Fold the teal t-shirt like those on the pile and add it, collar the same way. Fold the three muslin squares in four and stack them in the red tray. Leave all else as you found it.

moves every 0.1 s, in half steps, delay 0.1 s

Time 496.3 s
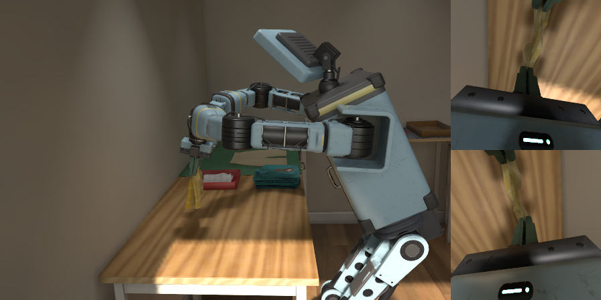C513 R466612669474596493404475513003e535550728 L463611642478597512596523487003e506559566

B500472500
B500470500
B500469500
B500467500
B500465500
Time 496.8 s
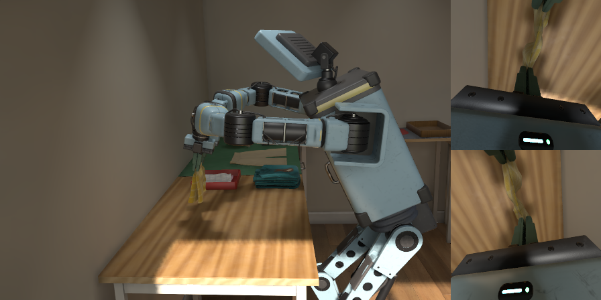C513 R468612684474596493404475513003e537550745 L465611658478597512596523487003e508559582

B500464500
B500463500
B500462500
B500461500
B500461500
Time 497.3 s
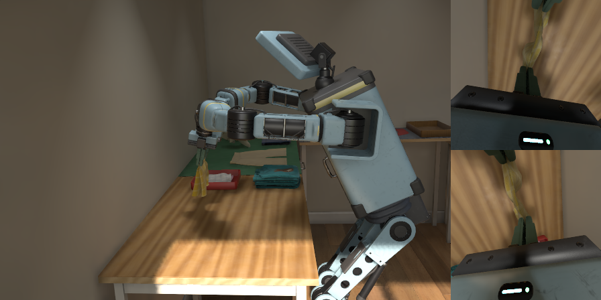C513 R471612705474596493404475513003e540550765 L467611679478597512596523487003e510559603

B500461500
B500461500
B500461500
B500461500
B500461500
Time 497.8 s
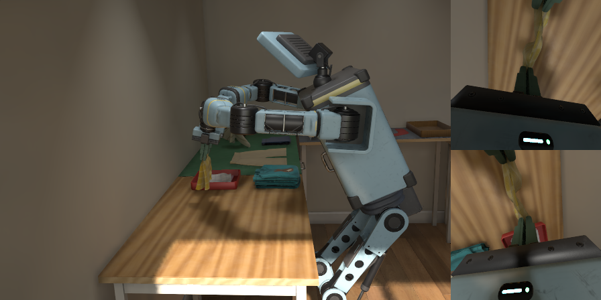C513 R473612726474596493404475513003e542550786 L470611700478597512596523487003e513559624

B500462500
B500464500
L500500500 B500465500
B500467500
B500468500
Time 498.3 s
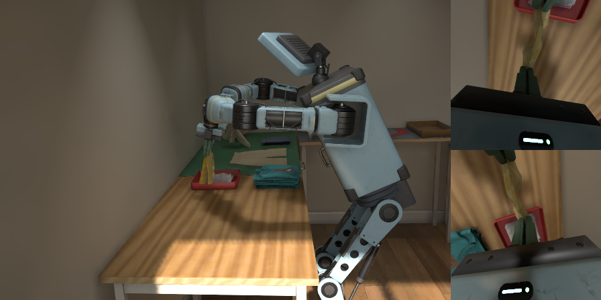C513 R476612746474596493404475513003e544550806 L472611720478597512596523487003e515559644

B500470500
B500472500
B500474500
B500476500
B500478500
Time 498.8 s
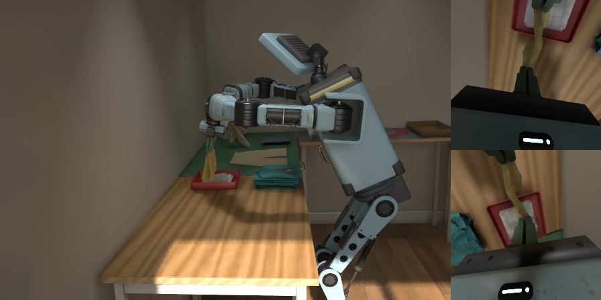C513 R477612762474596493404475513003e546550821 L474611736478597512596523487003e517559659

B500481500
B500483500
B500486500
B500489500
B500492500
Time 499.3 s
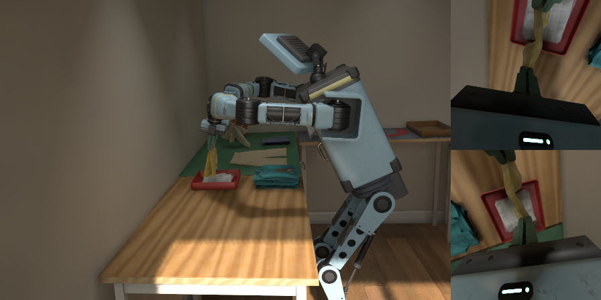C513 R479612771474596493404475513003e547550829 L475611745478597512596523487003e518559667

B501495500
hold
hold
hold
hold
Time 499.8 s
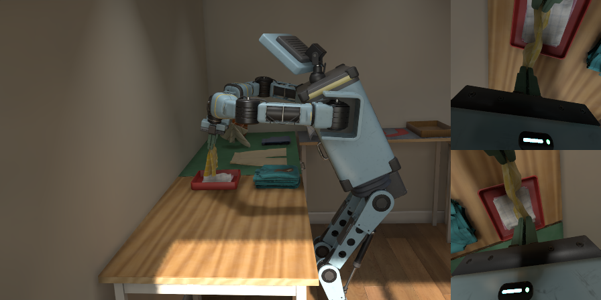C513 R478612773474596493404475513003e547550831 L475611747478597512596523487003e518559669

hold
hold
hold
hold
hold
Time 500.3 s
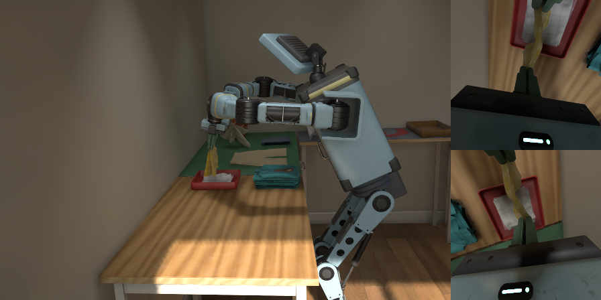C513 R479612773474596493404475513003e547550831 L475611747478597512596523487003e518559669

R498500514501500503500 L497500516501500503500
R493500532501500507500 L492500531501500507500
R488500549501500512500 L486500549501500512500
R480502555502500514500 L480502557502500514500
R475502552501502516500 L475502552501500516500
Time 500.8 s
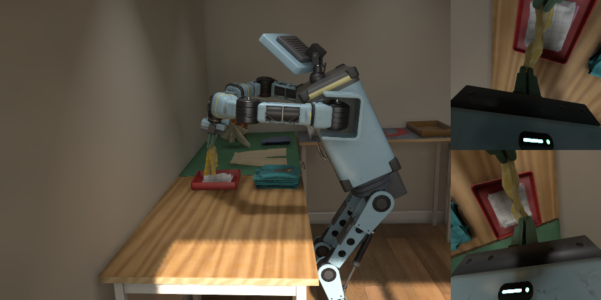C513 R477612780468595494406469513003e551551837 L473611754472595513595529487003e519560678

R472502544501502516500 L470502543503500517500
R468504534502498519500 L468504534504500520500
R464506525503498521500e508504511 L468508525503498521500
R463512518500498522500 L467514518503496521500
R463514513500496522500 L467518513503496521500
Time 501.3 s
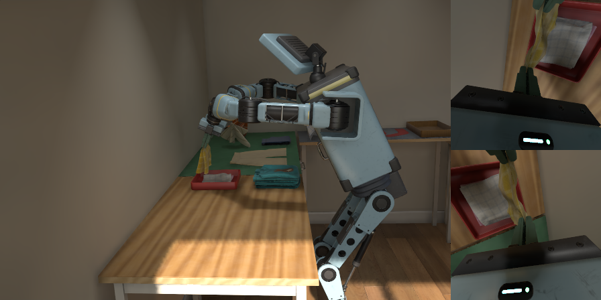C513 R468613790452588496412453512003e554553841 L465612764456589515588545489003e521562686

R470516508500496518500 L472516507501498516500
R479512503501496512500 L480512504501498512500e503502504
R488506501
hold
R501498498499500502500
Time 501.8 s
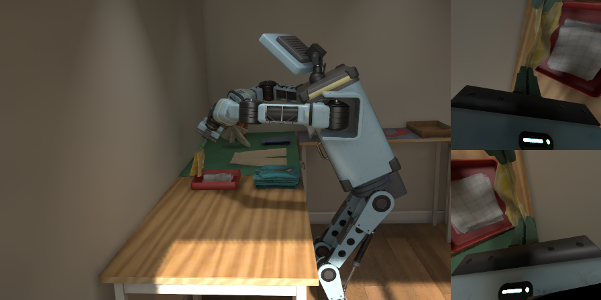C513 R462616792443582494418444509003e554556841 L460615766446583515583555492003e521563687

R501500498
hold
hold
hold
hold
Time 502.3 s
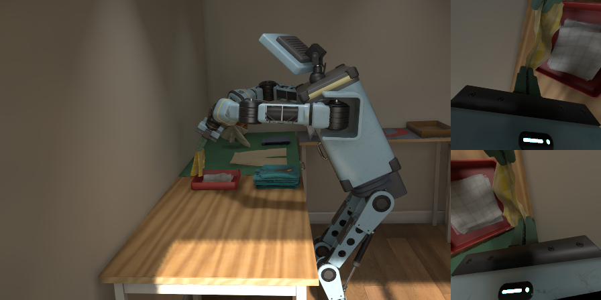C513 R462616792443582494418443509003e554556841 L460615766447583515583555492003e521563687

hold
hold
hold
hold
hold
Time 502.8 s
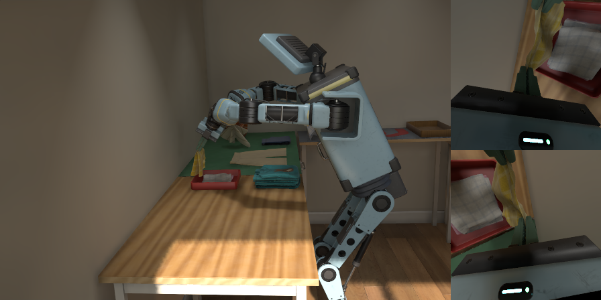C513 R462616792443582494418443509003e554556841 L460615766447583515583555492003e521563687

hold
hold
hold
hold
hold
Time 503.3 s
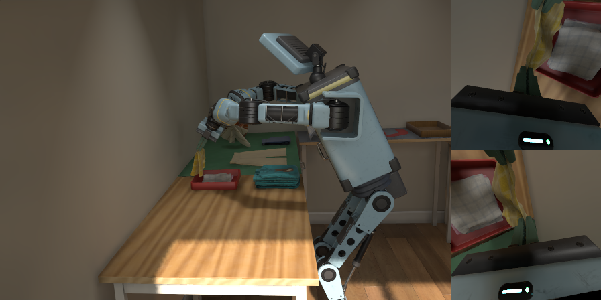C513 R462616792443582494418443509003e554556841 L460615766447583515583555492003e521563687

hold
hold
R488496501499498502500 L490498498501498503500
R476494500498494504500 L479494497500494504500
R462494500497488505500 L470494499502492505500
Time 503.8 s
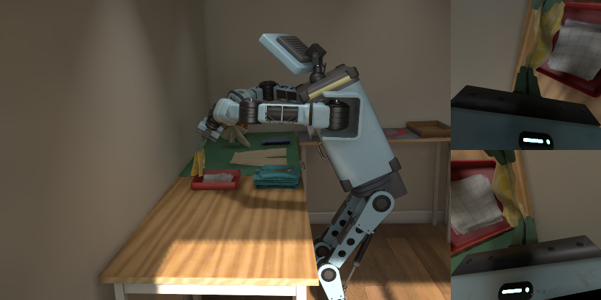C513 R461616792442581493419443508003e553557841 L458615765445583515583556493003e522563688

R452496499495484506500 L466496502502490505500
R445502503495482506500 L462502502502488505500
R447508504495480506500 L463506504502486505500
R458514504495482506500e487524485 L471512504502488505500
R474518503495486506500e491522491 L483520503502490505500
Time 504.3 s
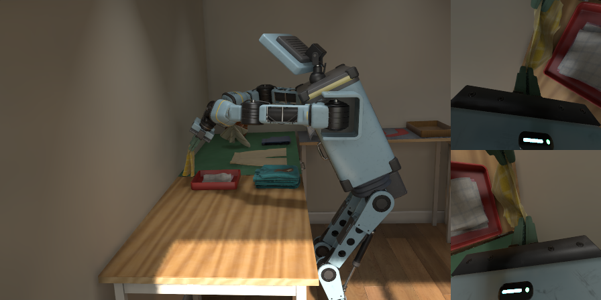C513 R448617792441578480421439498003e549563836 L449615766441580510581559503003e526566698

R491530500e497520496 L496530500
R503536499e498516499 L503538499
R508532497503504499500 L509536500498502499500
R514526498504510497500 L512528497499506497500
R525516499504514495500 L520518496499510497500
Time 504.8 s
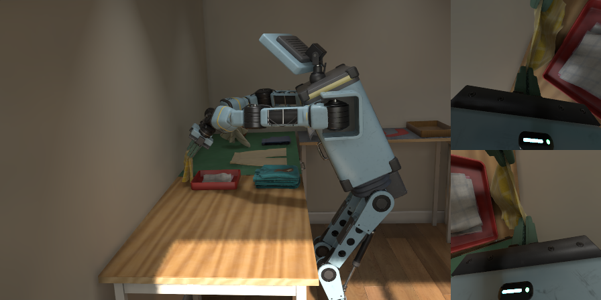C513 R447625792440577478422438496003e549566836 L449624766439579509580560504003e526571698

R535514497507516494500 L525516494498510495500
R542510496507516494500 L530510497498510495500
R542508496504514495500 L530506497498510495500
R534504498504512497500 L523504498497506496500
R525502499504508497500 L517502497499504497500e494490488
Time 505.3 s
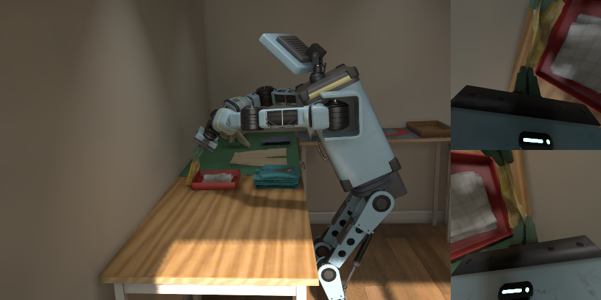C513 R457628791441580490419441504003e551563839 L456627765444582513582557496003e522570690

R513502500 L509500500
hold
hold
L500500500
hold
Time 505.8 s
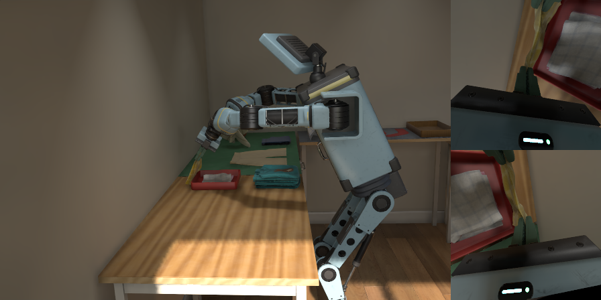C513 R459628791441581492419442506003e551562839 L457627765444582513582557495003e522569689

hold
L500500500
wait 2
R507504499500502500500 L507504499500502500500
R517508497501504498500 L514508498500504500500
R526514497501506498500 L520514496498504499500
R531516495501506498500e506500507 L526516497499506497500
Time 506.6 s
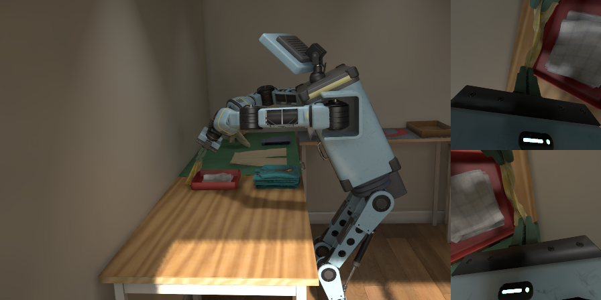C513 R461629790442581494419442507003e552563840 L459628765445582514582557493003e521569687

R536520495501506498500e506500507 L530518497501506498500
R536518495501506498500e507500508 L530520497501506498500
R534520494501506498500 L530520497
R533520496501506498500 L531518495499502497500
R535522497 L533520496499502497500
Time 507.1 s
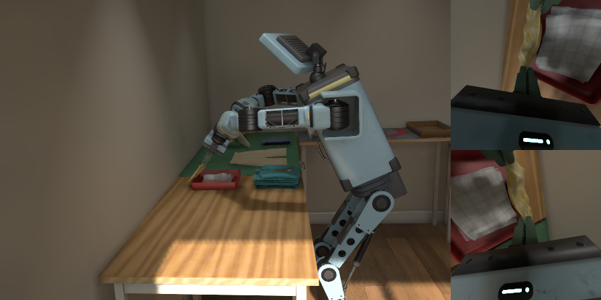C513 R471634789443582498418443511003e554564842 L467633763447583516583555490003e520571682

R535518497501502498500 L533520496
R530518497502500496500 L533518496
R527516495 L529516496499500497500
R521512497501500498500 L521512497
R513510500 L514508498
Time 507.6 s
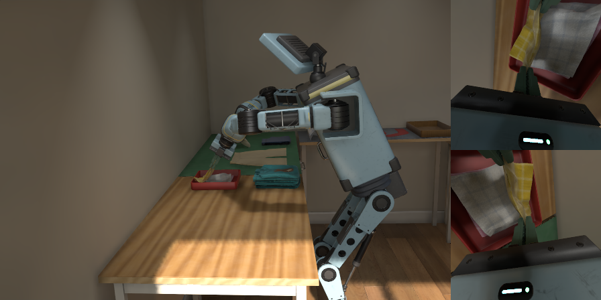C513 R479639788444583499418445512003e556566844 L476638762448584516584554489003e519572680

R506504501 L507504499
L502502501
hold
hold
hold
R508504497 L509504500e498494499
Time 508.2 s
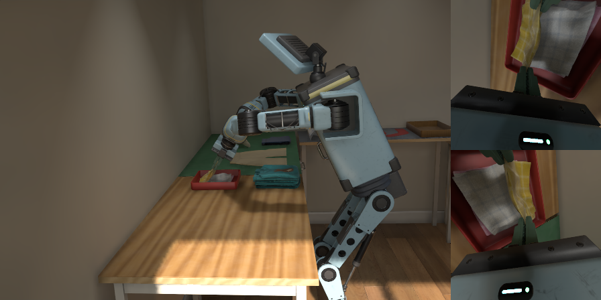C513 R480640788444583499417445512003e556566845 L477639762448584516584554489003e519573680

R517508497e503500504 L518510500
R525514499 L525516499
R529516499 L532520498
R534524498 L533526496
R531522499 L529524499
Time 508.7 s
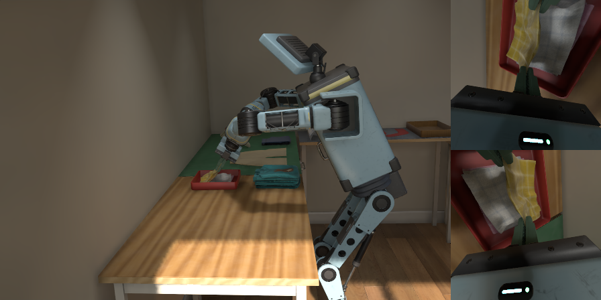C513 R486643787444583499417445512003e558568847 L484643762448584517584554489003e519574679

R529524499499502497500 L529526499
R526524497 L527530499499500497500
R521522499501500498500 L522528500
R520520501 L518524500
R515516501 L515522501
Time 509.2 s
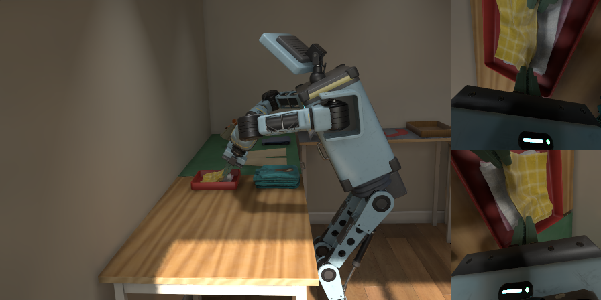C513 R493649787445584499417446512003e560572848 L490650761449585516584553489003e520578679

R511514501 L511516501
R506510501 L509512500
R503506499 L504508500
hold
L500502500
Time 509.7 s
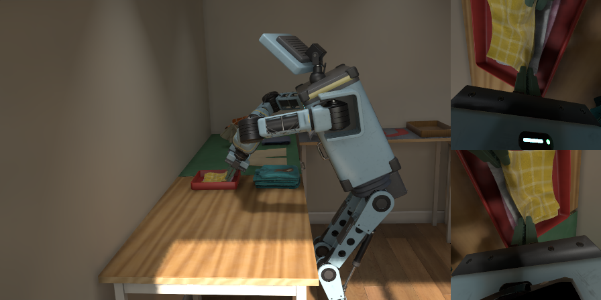C513 R496652787446584499417446512003e560573848 L493654761449585516584553489003e520580680

hold
hold
R500500500500500500510 L500500500501500498510
R500500500500500500504 L500500500501500498504
R500500500500500500507 L500498500500500500509
hold
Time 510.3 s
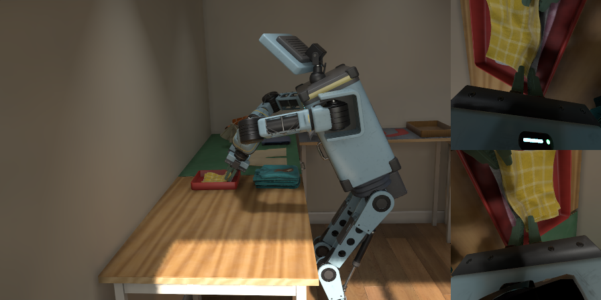C513 R496652787446584499417446512004e560573848 L493654761450585516585552489007e520580680

hold
hold
R500498500500500500504 L500500500500500500504
hold
R502498501 L503498499
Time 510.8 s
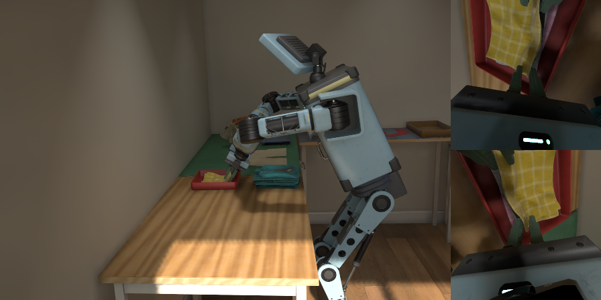C513 R496651787446584499417446512016e560573848 L493654761450585516585552489016e520580680

R509494500499500497500 L507492499
R514484498 L512482497e496482498
R517472497e506478507 L517470497499500497500
R519464498500500496506 L518460495498500495506
R513454504498500486500 L510446494498500486500
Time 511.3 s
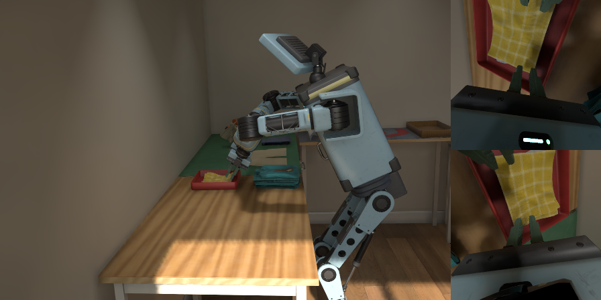C513 R499647786447585499416447512016e562569850 L496649761451586516585551488017e519575678

R506446510498500477506 L502434490495500478503
R501438516496500471500 L497426488493500472500
R500434522497500470500 L493424481494498471500
R495436529496498471500 L488428479496498471500
R493442530495498473503 L483438479497500474503e499470488
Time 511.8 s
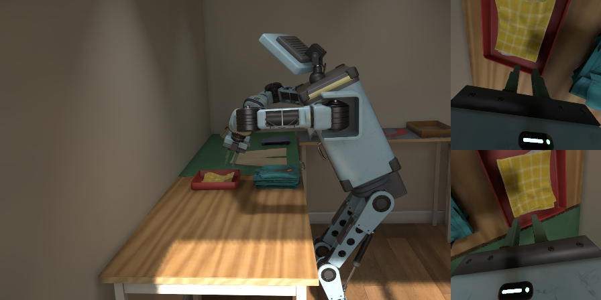C513 R500631791467594497406468513025e564558851 L496630757471595512594530487025e518566674

R491454524496500480500 L482452482497500479500
R491468518498500486500 L485468489498500486500
R496484509 L492486494499500493500
hold
hold
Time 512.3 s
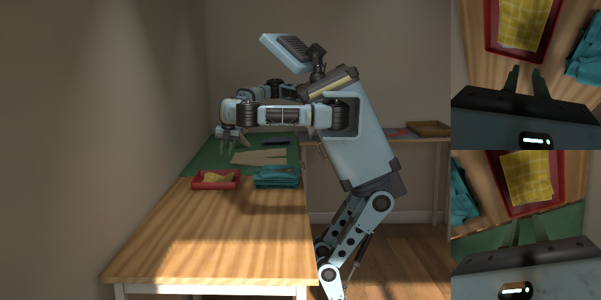C513 R498622796481598494403482513028e565554851 L492620754485598510598516486028e518563673

hold
R506496505501500498509 L505494489498500499509
R514488509502500496526 L511486477498500499526
R521478512 L517478464496500498500
R527474513504500497524e519482511 L522474455495500496527
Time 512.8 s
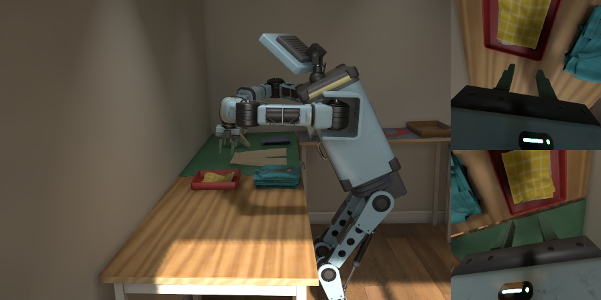C513 R501619797482598495402483513054e567554852 L494618749486599508598516486054e518561669

R530472516504502495500 L522470453495500496500
R530472516503502495521 L522470453495500497521
R530472516503500495500 L525470452495500497500e503476461
R530472516503500495517 L525472452495498496517e505476458
R527474513504500497500 L522474455495498496500
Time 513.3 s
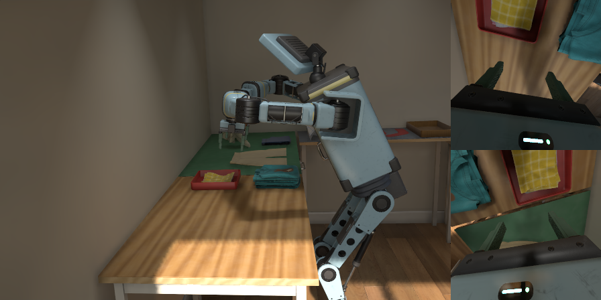C513 R509611802486599498402487514102e573550855 L501609736488599504598512486102e518555657

R523478511504500497506 L518478462495500496506
R518482509502500496500 L514480471
R512488508 L509488480498500499500
R506494505501500498500 L504494491
L501498498
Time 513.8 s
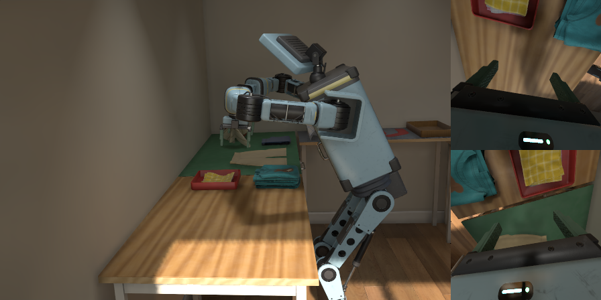C513 R513607804488599500402489513108e576549857 L504605729490599502599510486108e519553651

hold
hold
hold
hold
hold
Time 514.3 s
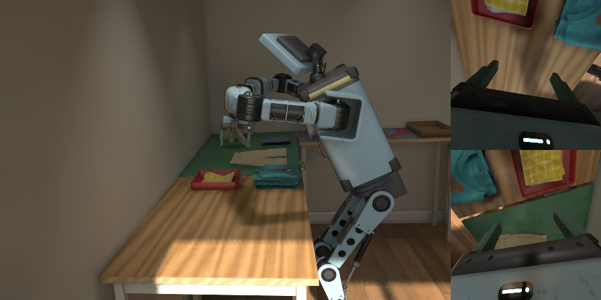C513 R513607804489599500402489513108e576549857 L504605729490600502599510486108e519553651

hold
hold
hold
hold
hold
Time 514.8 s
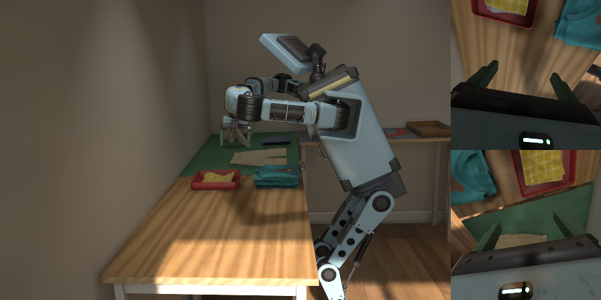C513 R513607804489599500402489513108e576549857 L504605729490600502599510486108e519553651

done
